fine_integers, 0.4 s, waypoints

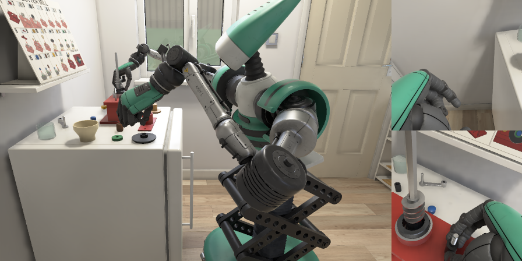R 543 -485 971, 5 42 -91, 100 -5 3, 11, tips 15 32 124, 24 59 126, 6 58 125, -10 43 56, -22 42 51. L 519 98 991, 7 -42 -91, -99 -13 -1, 18, tips 15 -23 124, 15 -70 126, 7 -43 74, -10 -40 66, -22 -39 60. Base. Camera 539 794 1219, -25 -90 -35, -96 27 2
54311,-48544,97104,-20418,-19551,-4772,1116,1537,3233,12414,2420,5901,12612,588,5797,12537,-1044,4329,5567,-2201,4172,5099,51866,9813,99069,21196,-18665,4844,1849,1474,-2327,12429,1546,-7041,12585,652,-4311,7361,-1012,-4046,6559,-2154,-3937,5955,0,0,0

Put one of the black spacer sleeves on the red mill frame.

54328,-48571,96910,-20415,-19522,-4731,1792,1520,2955,12423,2436,6234,12623,588,6271,12512,-1020,4276,5585,-2160,4167,5099,51904,9785,99066,21199,-18665,4838,1876,1462,-2339,12429,1537,-6942,12575,619,-4306,7359,-1015,-4054,6550,-2107,-3944,5906,2,14,0
